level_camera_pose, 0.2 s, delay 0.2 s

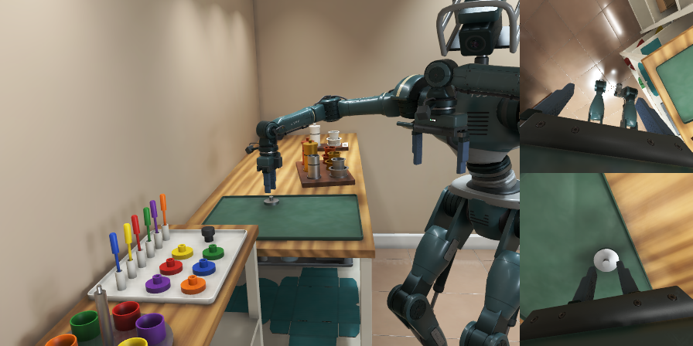R 7 475 1562, -1 100 -1, 41 1 91, 36. L 403 285 1048, 0 100 0, -53 0 85, 110. Base. Camera 536, -2 26 97, 100 7 0
R502619641499600499541501591036 L601571512500600500447500585110 B500500500

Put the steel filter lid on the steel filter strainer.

R502627640
